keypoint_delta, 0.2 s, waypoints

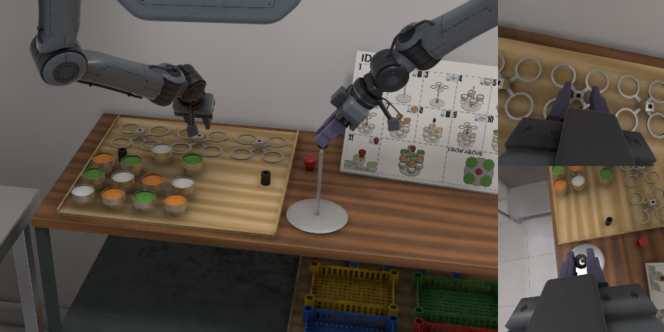R 172 849 1570, -60 80 10, 15 -1 99, 21. L -112 986 1895, 9 80 59, 99 1 -16, 35. Base. Camera 1057, 1 51 86, 100 -2 0

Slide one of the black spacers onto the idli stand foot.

R500505500500499505499499493 L501510499499501501499501501 B500500500
